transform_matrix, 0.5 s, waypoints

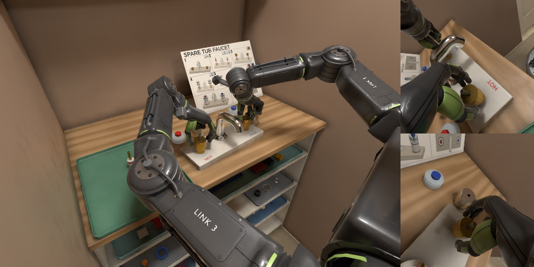R 514 -270 66, 0 0 -100, 7 -100 0, 51, tips 15 14 124, 24 79 126, 6 80 126, -10 40 66, -21 39 59. L 538 -43 72, -1 0 -100, 34 94 0, 50, tips 15 -14 124, 24 -79 125, 6 -80 126, -10 -40 66, -21 -39 60. Base. Camera 111 354 505, 60 -56 -57, -69 -72 -1
right matrix: 0.998 0.067 -0.004 0.514 0.067 -0.998 -0.004 -0.270 -0.004 0.004 -1.000 0.066; gripper: 0.051; thumb: 0.015 0.014 0.124; index: 0.024 0.079 0.126; middle: 0.006 0.080 0.126; ring: -0.010 0.040 0.066; little: -0.021 0.039 0.059
left matrix: -0.940 0.342 -0.008 0.538 0.342 0.940 -0.001 -0.043 0.007 -0.004 -1.000 0.072; gripper: 0.050; thumb: 0.015 -0.014 0.124; index: 0.024 -0.079 0.125; middle: 0.006 -0.080 0.126; ring: -0.010 -0.040 0.066; little: -0.021 -0.039 0.060
base: 0.000 0.000 0.000

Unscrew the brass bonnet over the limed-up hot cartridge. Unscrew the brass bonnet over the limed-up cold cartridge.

right matrix: 0.916 0.401 -0.004 0.515 0.401 -0.916 -0.004 -0.269 -0.005 0.002 -1.000 0.067; gripper: 0.022; thumb: 0.016 0.038 0.120; index: 0.022 0.064 0.123; middle: 0.006 0.065 0.122; ring: -0.010 0.040 0.063; little: -0.020 0.039 0.056
left matrix: -1.000 -0.003 -0.008 0.539 -0.003 1.000 0.006 -0.043 0.008 0.006 -1.000 0.071; gripper: 0.021; thumb: 0.016 -0.038 0.120; index: 0.023 -0.066 0.124; middle: 0.006 -0.066 0.123; ring: -0.010 -0.040 0.063; little: -0.020 -0.039 0.057
